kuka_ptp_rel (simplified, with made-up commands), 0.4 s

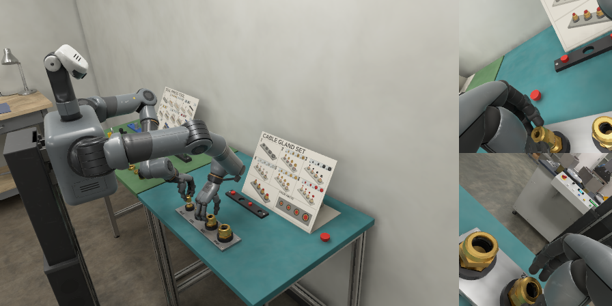R joints 90 24 -128 66 -42 77 17, 445 -75 69, 0 1 -100, -95 -32 0, 41, tips 17 18 123, 26 76 124, 6 76 124, -13 40 67. L joints 77 44 -117 129 34 -90 154, 409 94 81, 0 1 -100, -81 -59 0, 19, tips 17 -29 123, 25 -66 125, 6 -64 125, -14 -43 56. Torso joints 803. Base. Camera 68 -1247 959, 34 82 -45, 90 -42 -9

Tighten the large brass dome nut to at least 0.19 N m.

R: PTP_REL {A1 -0.50, A2 -0.40, A3 -0.08, A4 -0.71, A5 -0.03, A6 -0.02, A7 -0.20}
R: GRIP(43.4)
L: PTP_REL {A1 -1.30, A2 -1.00, A3 -0.63, A4 -2.07, A5 -1.16, A6 0.90, A7 0.14}
L: GRIP(4.0)
